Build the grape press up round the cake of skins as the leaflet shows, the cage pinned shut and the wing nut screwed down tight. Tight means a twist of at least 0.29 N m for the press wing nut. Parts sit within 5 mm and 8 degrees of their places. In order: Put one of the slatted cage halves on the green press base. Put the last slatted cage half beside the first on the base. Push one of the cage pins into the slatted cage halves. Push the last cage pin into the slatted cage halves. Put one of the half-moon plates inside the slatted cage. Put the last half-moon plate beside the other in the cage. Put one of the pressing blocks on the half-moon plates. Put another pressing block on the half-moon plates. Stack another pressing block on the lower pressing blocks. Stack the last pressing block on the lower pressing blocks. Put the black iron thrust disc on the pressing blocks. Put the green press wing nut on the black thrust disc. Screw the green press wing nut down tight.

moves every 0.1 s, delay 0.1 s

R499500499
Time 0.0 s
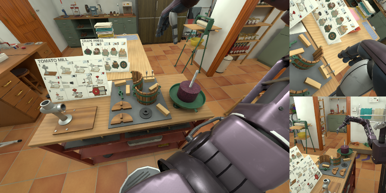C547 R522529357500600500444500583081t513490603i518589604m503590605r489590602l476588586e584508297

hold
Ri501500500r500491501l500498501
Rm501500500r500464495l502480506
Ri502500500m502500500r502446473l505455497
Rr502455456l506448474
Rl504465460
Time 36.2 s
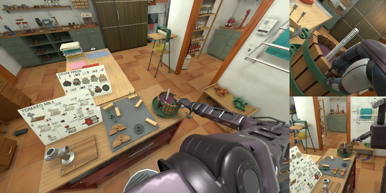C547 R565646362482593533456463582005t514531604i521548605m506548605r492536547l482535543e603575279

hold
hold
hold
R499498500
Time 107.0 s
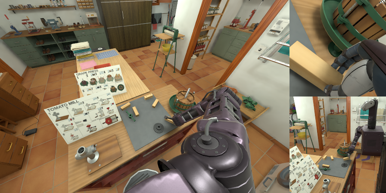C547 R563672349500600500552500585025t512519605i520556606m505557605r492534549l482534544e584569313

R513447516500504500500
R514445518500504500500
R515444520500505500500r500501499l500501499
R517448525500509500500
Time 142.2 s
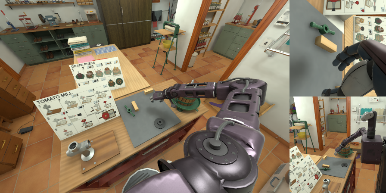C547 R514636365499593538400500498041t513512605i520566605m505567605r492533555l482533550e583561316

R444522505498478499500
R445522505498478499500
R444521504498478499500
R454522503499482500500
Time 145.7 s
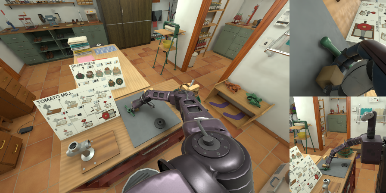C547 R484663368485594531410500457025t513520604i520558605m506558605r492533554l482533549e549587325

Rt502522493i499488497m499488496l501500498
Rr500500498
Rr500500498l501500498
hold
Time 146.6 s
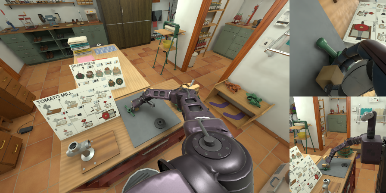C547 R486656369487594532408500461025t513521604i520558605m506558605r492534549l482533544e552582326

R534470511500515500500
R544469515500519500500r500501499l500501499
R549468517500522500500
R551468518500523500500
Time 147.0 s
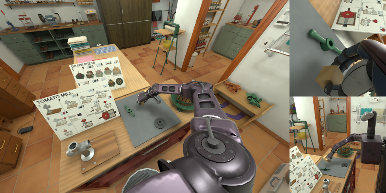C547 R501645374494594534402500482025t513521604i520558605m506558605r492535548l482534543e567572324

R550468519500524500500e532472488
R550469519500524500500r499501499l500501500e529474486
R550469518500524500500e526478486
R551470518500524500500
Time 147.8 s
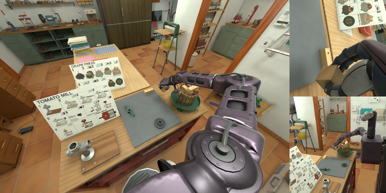C547 R543623390516594530412500548025t513521604i520558605m506558605r491536547l482535543e587557313

R556478514500528499500
R556479513501529500500
R555482512501528500500
R549486510500525499500
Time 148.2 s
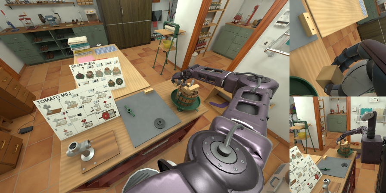C547 R567615395526594522437500578025t513521604i520558605m506558605r491536547l482535543e591554308

R537495505500518499500
R522508499500511499500
R510513496
R503508497
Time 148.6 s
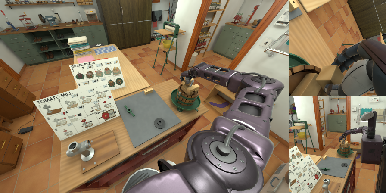C547 R578616396530594516452500588025t513521604i520558605m506558605r491536547l482535543e592554308

hold
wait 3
R498499499
R497499499
hold
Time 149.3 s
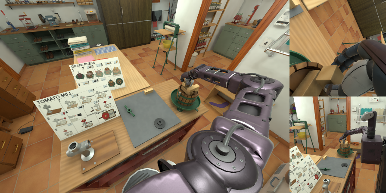C547 R578617396530594516452500588025t513521604i520558605m506558605r491536547l482535543e592554308

hold
hold
R500502496504500497500
R501505493508500495500
R501509493
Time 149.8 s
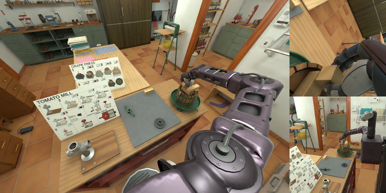C547 R578618396532593519452499588025t513521604i520558605m506558605r491536547l482535543e593554306

R499511495
R498509498
hold
Rt504522493r500501500
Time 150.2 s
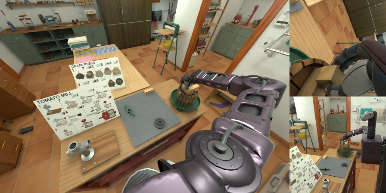C547 R578621395534591523452496588025t512521604i520557605m506558605r491536547l482535543e593554306

hold
hold
Rt502512498i499494499m500494498
Rt499500500i500499500m500500501r500499500
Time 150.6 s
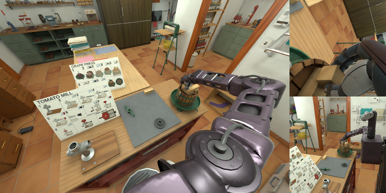C547 R578621395534591523452496588025t513521604i520558605m506558605r491536547l482535543e593554306

Rt499498500i500502500m500502500
Rt500496500i500504500m500504500
Rt500496500i500506500m500505499r500500501l500500501
Rt501496500i500504500r500500503l500500503
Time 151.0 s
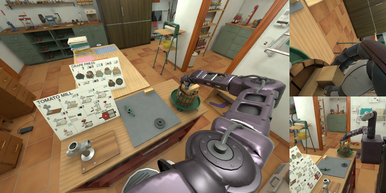C547 R578621395534591523452496588032t512517605i520561606m506562606r491535547l482535543e593554306

Rt501498500m500502500r500499503l500499503
R499499499t501500500r500499505l501498505
Rr500499504
Rr500499504l500500502
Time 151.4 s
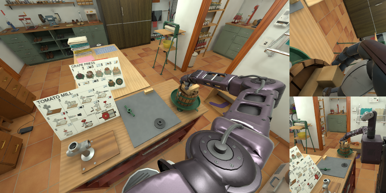C547 R578621395534591523452496588036t513515605i521564606m506564606r492534553l482533548e593554306

Ri499500500l500500501
Rl500500501
Rr500500501l501499502
R499498499t500495500i500505500m500505500l500500501
R497489497t500491500i500509500m500509500l500500501
R493482493500501501500
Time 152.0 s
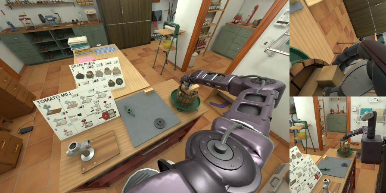C547 R578620394534591523452496588043t513512605i520568606m506568606r492534555l482533550e593554306

R482486484498503503500
R470496474497505506500
R461504467496507507500
R458509464495508508500
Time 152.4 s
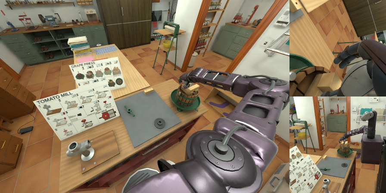C547 R570617387530593519456496590053t513507605i520572606m506573606r492534555l482533550e596552302

R458514462495508509500
R459518461495508509500
R462522460496507509500
R464525460496507508500
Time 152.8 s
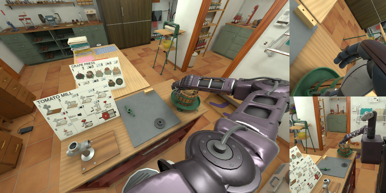C547 R554623372521597510467497594053t513506605i520572606m506573606r492534555l482533550e596553302

R468530460496507508500
R470532460497507508500
R472534460497506508500
R473535461498506507500
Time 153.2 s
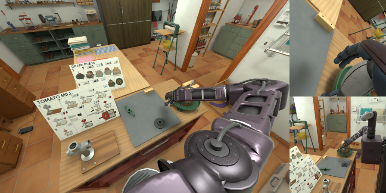C547 R541635356511599505476498597053t513506605i520572606m506573606r492534555l482533550e593556306

R474535461498506507500e484516518
R475535463498506507500
R482532474498504505500
R490530483498502503500
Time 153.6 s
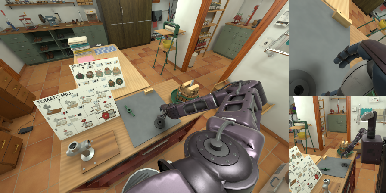C547 R531650340501600501484499599053t513506605i520572606m506573606r492534555l482533550e586563313

R495518493
hold
hold
hold
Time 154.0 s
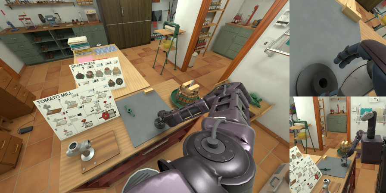C547 R530655338500600500485500599053t513506605i520572606m506573606r492534555l482533550e584566314

hold
hold
R500500500
hold
R500500500
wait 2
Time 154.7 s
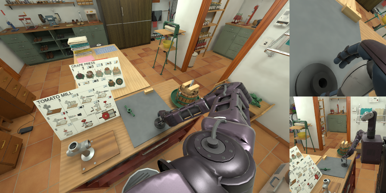C547 R530655339500600500485500599053t513506605i520572606m506573606r492534555l482533550e584566314

hold
R499508499500501500500
R499518498
R499523498
R499521499
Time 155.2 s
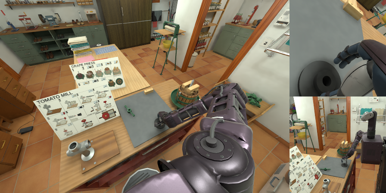C547 R530662338500600500486500599053t513506605i520572606m506573606r492534555l482533550e581569316

R499513500
hold
R500500499
Rt500505500i500496500m500495500
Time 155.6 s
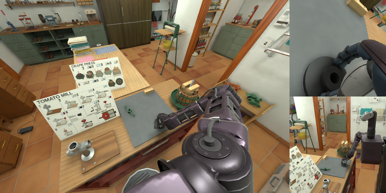C547 R530664338500600500485500599054t513506605i520572606m506573605r492534555l482533550e580571316

hold
Ri500496500
Rt500504500i500496500m500495500
Rt500504500i500495500m500495500
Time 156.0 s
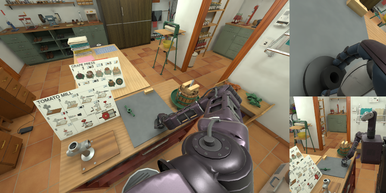C547 R530664338500600500485500599043t513512605i520567606m506567605r492534555l482533550e580571316

Ri500495500m500495500
Rt500504500i500495500m500495500
Rt500504500i500494500m500495500
Rt500499500i500494500m500495500
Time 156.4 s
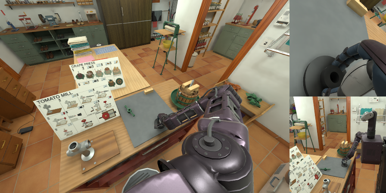C547 R530664338500600500485500599036t513514605i520562606m506562605r492534555l482533550e580571316

Rt500502500i500499500m500499500
Rt500510499i500496499m499497499r500500499l500500499
Rt501519496i499494498m499494497r500500497l500500498
Rt502522495i499491498m499491497l501500498
Ri499490498l501500498
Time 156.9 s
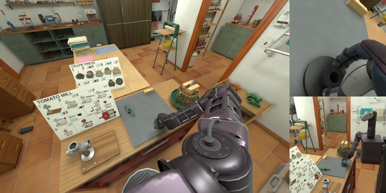C547 R530664338500600500485500599033t512515605i520561605m505561605r492534554l482533549e580571316

Rt502518496r500500498l501501498
Rt502514497i499491498m500492498r500500498
Rr500500498l500500498
Rr500500498l500500498
R499493500t502515497m500493498r500500498
R500482501
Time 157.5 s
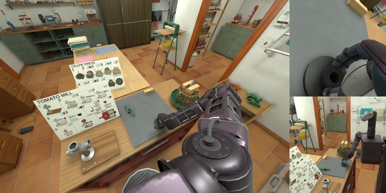C547 R530664338500600500485500599033t513515605i520561605m505560605r492534550l482534545e580571316

R506469506t501517497r500501498l500500498
R515460513t501519496i499491498m500492498
R524456520500499500500t501521495i499490498m500491497l500501498
R530454525500498500500i499489498r500501499
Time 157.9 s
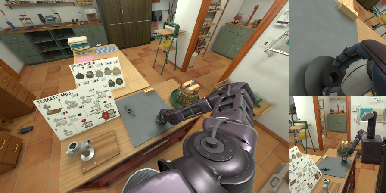C547 R536650343500600500485500599033t513515605i520561605m505560605r492534548l482534543e589561310

R533453528500498500500t501521495
R534452530501498500500
R534451531501498500500
R533451530500498500500e516488474
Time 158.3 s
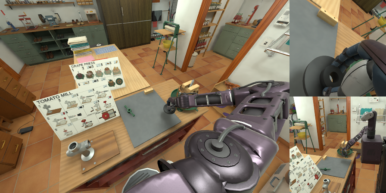C547 R551629357500600500482500598033t513515605i520561606m505560605r492535547l482535543e599551298

R533451530500498500500
R533452529500498500500
R535453529500498499500
R535453531
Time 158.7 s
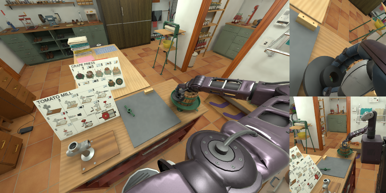C547 R563613367500600500480500598033t513515605i520561606m505560605r492535547l482535543e603548291

R535457533
R537463536
R540472539501502500500
R542481541501504500500
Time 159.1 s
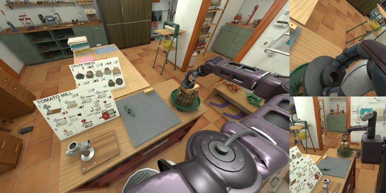C547 R580598384499600500481500598033t513515605i520561606m505560605r492535547l482535543e600548295

R535493535501505499500
R524507524
R512512511500502499500
hold
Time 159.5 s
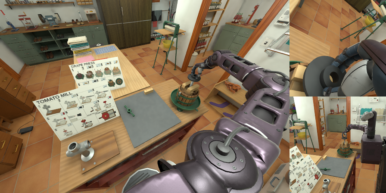C547 R589600393499600500485500599033t512515605i520561606m505560605r492535547l482535543e595551303

R500501499
hold
hold
hold
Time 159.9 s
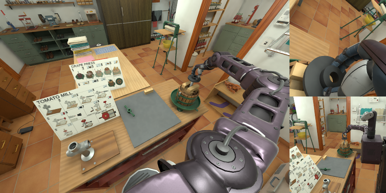C547 R590600393500600500485500599033t512515605i520561606m505560605r492535547l482535543e595551303

hold
R498498498
R497498497
hold
hold
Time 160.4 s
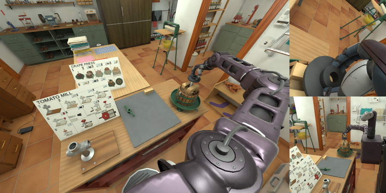C547 R589600393500600500485500599033t512515605i520561606m505560605r492535547l482535543e595551303

hold
R499498499
R499500499
R500502499501500501500
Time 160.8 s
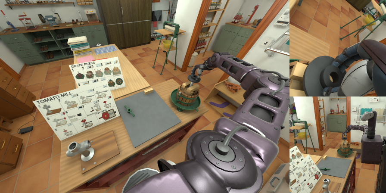C547 R589601393500600500485500599033t512515605i520561606m505560605r492535547l482535543e595551303

R500504499
R500504499
R499504499
R499504499
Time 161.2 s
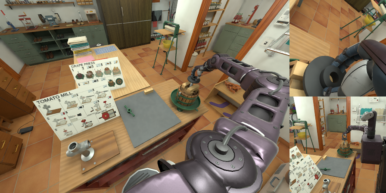C547 R590603393499600501485499599033t512515605i520561606m505560605r492535547l482535543e595551303

R499504499500500501500
R499504499
hold
hold
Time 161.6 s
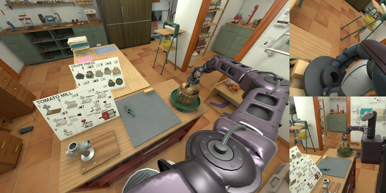C547 R590605393498600500485499599033t512515605i520561606m505560605r492535547l482535543e595552304

hold
hold
Rt503521495i498488497r499501499
hold
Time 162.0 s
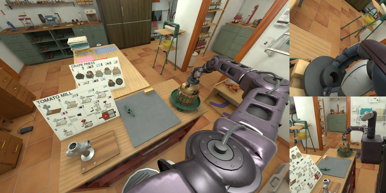C547 R590605393498600500485499599033t513515605i520561606m505560605r492535547l482535543e595552304

R499497498
hold
hold
hold
R499504498
